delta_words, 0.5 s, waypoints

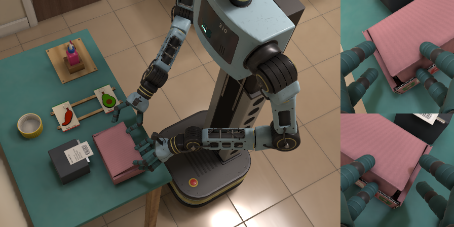R -81 1481 766, -55 55 -63, -83 -23 51, 48, tips 19 -32 131, 19 32 131, -19 31 131, -19 -32 131. L -11 1482 633, -82 56 -9, 5 23 97, 48, tips 18 32 131, 19 -32 131, -19 -32 131, -19 32 131. Base. Camera 1574, 6 87 48, 100 -7 0

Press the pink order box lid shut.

R left 2 down 2 away 2 tipaway 3 cw 4 tipright 8 open 1t500500500i500500500m500500500r500500500 L right 1 down 2 near 2 tipaway 4 ccw 3 tipright 7 open 1t501500500i500500501m500500500 B500500500
